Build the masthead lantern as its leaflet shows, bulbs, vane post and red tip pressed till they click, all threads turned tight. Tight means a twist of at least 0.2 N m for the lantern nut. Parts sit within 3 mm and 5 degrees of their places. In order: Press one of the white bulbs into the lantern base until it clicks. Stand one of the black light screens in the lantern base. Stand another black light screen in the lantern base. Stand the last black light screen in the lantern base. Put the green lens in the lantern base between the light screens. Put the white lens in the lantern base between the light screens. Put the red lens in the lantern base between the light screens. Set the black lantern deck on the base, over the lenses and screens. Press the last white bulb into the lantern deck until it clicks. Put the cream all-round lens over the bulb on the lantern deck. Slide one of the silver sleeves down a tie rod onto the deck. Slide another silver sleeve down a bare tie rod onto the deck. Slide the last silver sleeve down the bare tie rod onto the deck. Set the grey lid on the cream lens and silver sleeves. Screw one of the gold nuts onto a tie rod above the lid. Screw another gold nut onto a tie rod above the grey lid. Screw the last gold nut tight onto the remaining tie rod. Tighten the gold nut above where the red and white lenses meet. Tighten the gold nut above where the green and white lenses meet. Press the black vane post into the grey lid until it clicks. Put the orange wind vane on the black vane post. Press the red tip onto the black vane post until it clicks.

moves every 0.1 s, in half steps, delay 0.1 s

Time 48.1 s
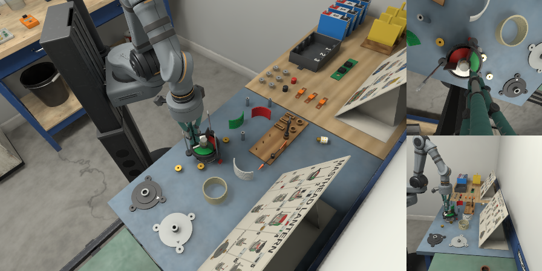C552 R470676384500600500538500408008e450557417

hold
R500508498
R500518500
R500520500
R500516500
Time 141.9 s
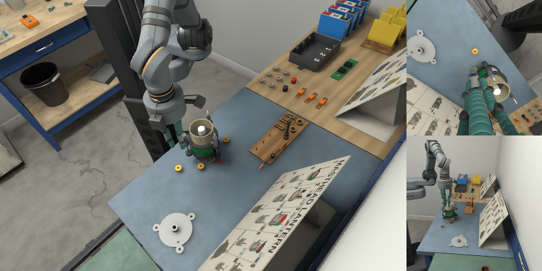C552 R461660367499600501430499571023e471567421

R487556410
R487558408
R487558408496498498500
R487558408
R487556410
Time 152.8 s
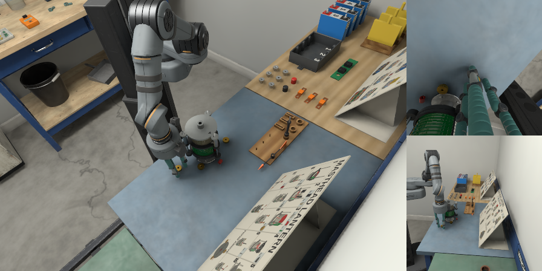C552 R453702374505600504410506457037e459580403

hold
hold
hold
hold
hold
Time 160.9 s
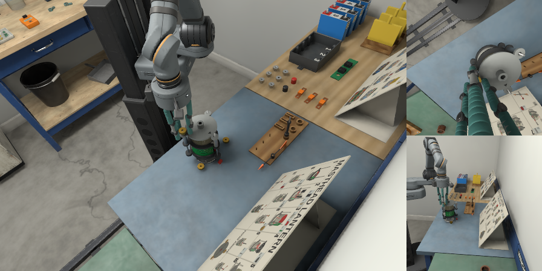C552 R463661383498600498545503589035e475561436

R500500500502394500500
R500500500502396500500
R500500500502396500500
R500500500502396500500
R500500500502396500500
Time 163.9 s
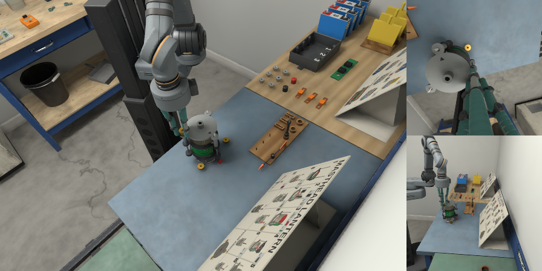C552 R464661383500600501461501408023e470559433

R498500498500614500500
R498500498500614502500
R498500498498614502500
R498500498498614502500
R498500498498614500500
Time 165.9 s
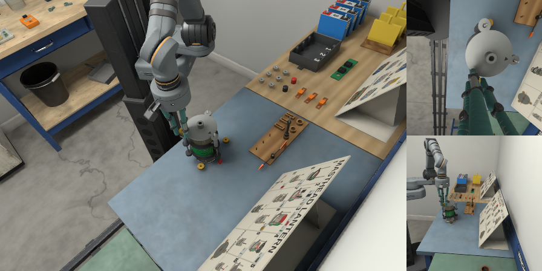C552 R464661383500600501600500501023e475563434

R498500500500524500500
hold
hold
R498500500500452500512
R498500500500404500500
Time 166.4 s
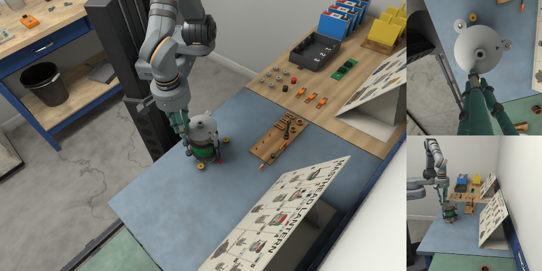C552 R464661383500600501596500472023e475563434

R498500500500384500500
R502500498500386500500
R502500500500386500500
R502500500500386500500
R500500500500386500500
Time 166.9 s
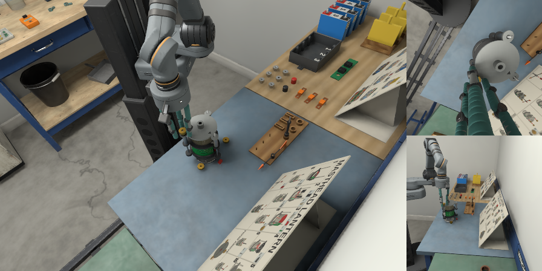C552 R463661383499600501576500565035e474562434

R500500500500388500500
R500500500500388500500
R500500500502386500500
R500500500502386500500
R500500500500388498500
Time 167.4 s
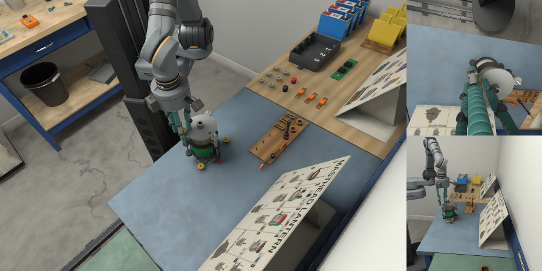C552 R463661383499600501479499598035e474561434

R500500500500386498500
R500500500500386500500
R500500500500386500500
R500500500502386500500
R500500500502388500500
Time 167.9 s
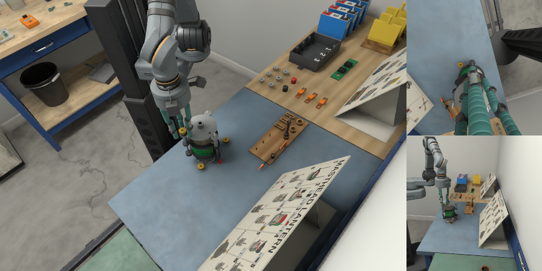C552 R463661383499600500404499528035e473560434

R500500500500386500500
R500500500500386500500
R500500502500386500500
R500500500500386500500e498500498
R500500500502388500500
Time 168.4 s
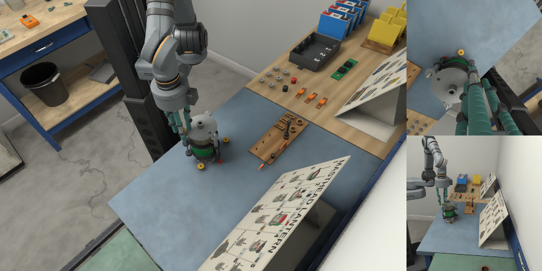C552 R463661383499600500429499430035e471559433

R502500500502388500500
R500500500500386500500
R498500500500386500500
R500500500502386500500
R500500500502386500500
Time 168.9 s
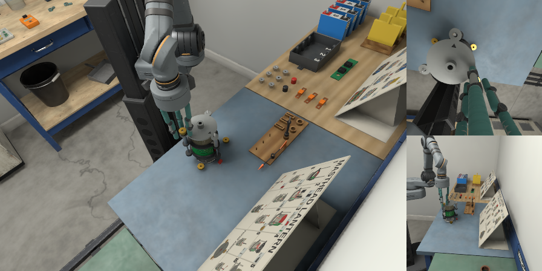C552 R463661383499600500528501404035e469558433

R500500500500402500485
R500500500500482498500
R500498500500568500500
R500500500500608500500
R498500498498614500500
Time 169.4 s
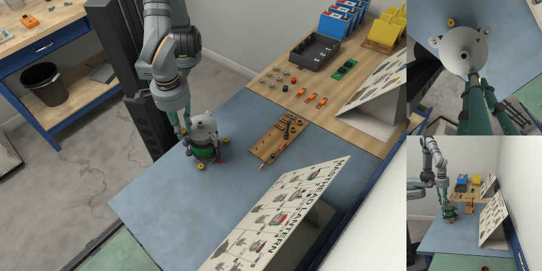C552 R464661383500600501561501421025e468558432

R498500500500614500500
R498500498500614500496
R498500498500614500500
R498500498500612500500
R498500498500614502500
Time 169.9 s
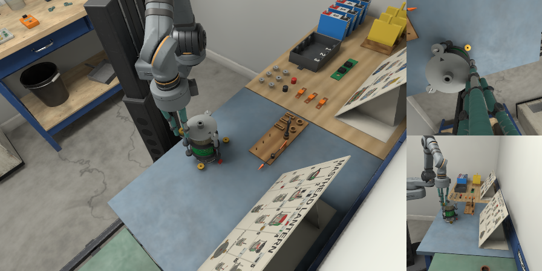C552 R464661383500600501460501409024e470559433

R498500498500614502500
R498500498498614500500
R498500498498614500500
R498500500500614502500
R498500498500614502500
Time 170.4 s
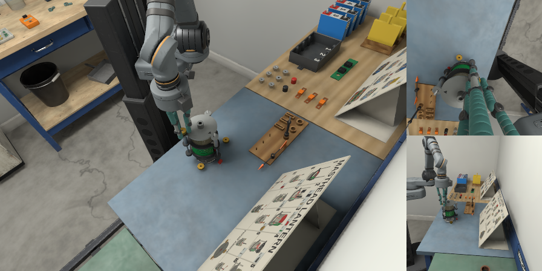C552 R464661383500600501400500492023e472560433

R498500498498614500500
R498500498498612500500
R498500498500614500500
R498498500500614502500
R498498500498614502500
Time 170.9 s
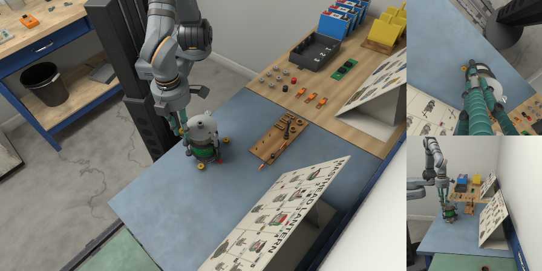C552 R464661383500600501445499583023e473561433

R498498500498614500500
R498498500500614500500
R498500500500614500500
R498500500500614502500
R498498500500612502500
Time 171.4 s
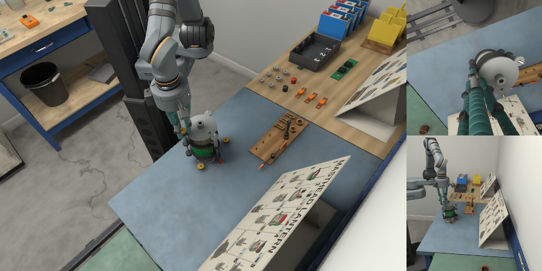C552 R464661383500600501547499588023e474562434

R498498500500614500500
R498498500500614500500
R498498500500614500500
R498498500500606500500
R498498500500566502500
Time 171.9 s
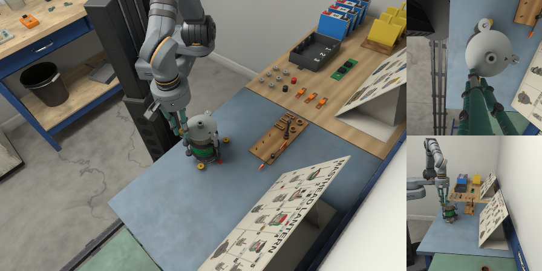C552 R464661383500600501600500501023e475563434

R498498500500524502500
R498498500500504500500
hold
R498498500500492500512
R498498500500452500500
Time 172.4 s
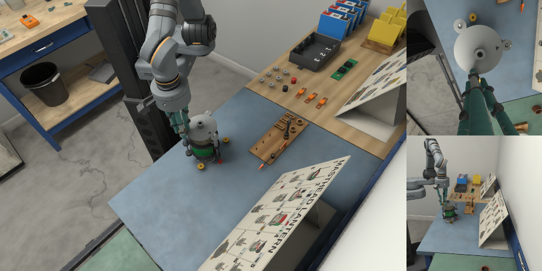C552 R464661383500600501596501471023e475563434

R498500500500408500500
R500502500500388500500
R502500500500386500500
R502500500500386500500
R502500500500386500500
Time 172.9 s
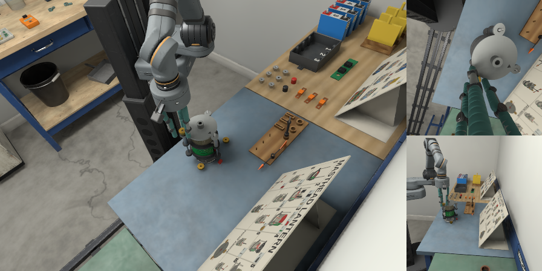C552 R463661383499600501588500547035e474562434

R500500500502386500500
R500500500502386500500
R500500500500388500500
R500500500500386498500
R500500500500386498500
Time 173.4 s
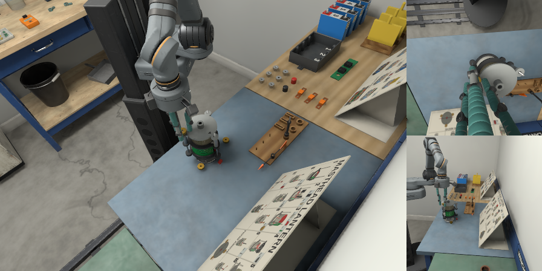C552 R463661383499600501501499600035e474561434

R500500500500386500500
R500500500500386500500
R500500500500386500500
R500500500502386500500
R500500500502386500500
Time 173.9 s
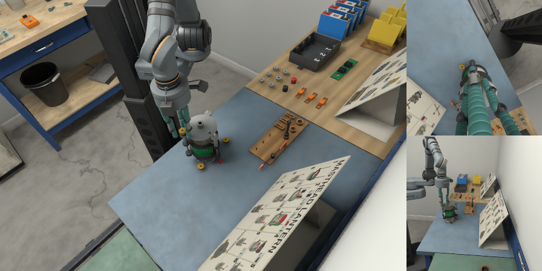C552 R464661383499600500413499549035e473560434

R500500500500388500500
R500500500500386500500e500500500
R500500500500386500500
R500500500502388500500
R498500500500386500500
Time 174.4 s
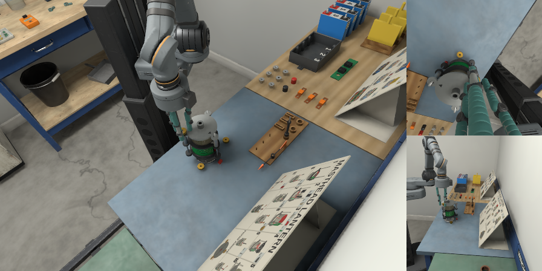C552 R464661383499600500416500446035e472559433

R498500500500386500500
R500498500500386500500
R502500500502388500500
R502500500502386500500
R500500500500386500500
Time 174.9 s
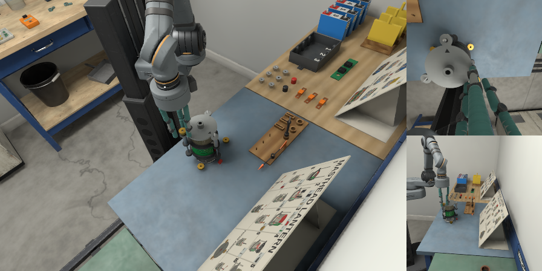C552 R463661383499600500506500400035e470558433

R500500500500386500500
R500500500500402500485
R500500500500482500500
R500500500500566500500
R500500500500606500500
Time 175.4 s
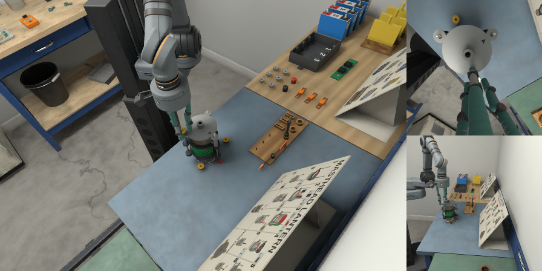C552 R463661383499600501575501433029e468558433

R498500498500616500500
R498500498500614500500
R498500498498614500496
R498500498498614500500
R498500498500616500500
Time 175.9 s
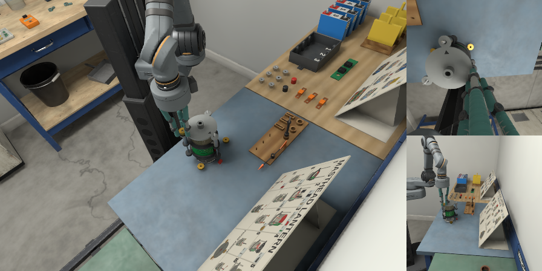C552 R464661383500600501481501402023e470558433

R498500498500614500500
R498500498500612500500
R498500498498614500500
R498500498498614502500
R498500498500614502500
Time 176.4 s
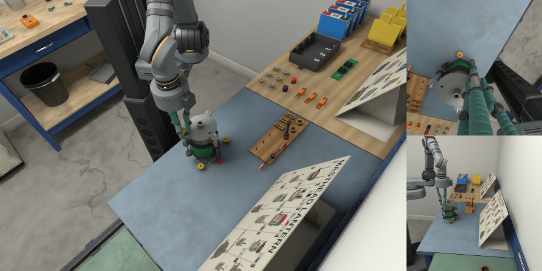C552 R464661383500600501404500471023e472559433

R498500498500612500500
R498500500498614500500
R498500500498614500500
R498500500500614500500
R498500500500614500500
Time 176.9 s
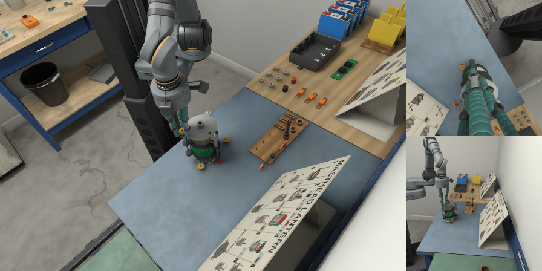C552 R464661383500600501428499570023e473560434

R498500500500614502500
R498500500500614502500
R498500500500614502500
R498500500500614500500
R498500500500614500500
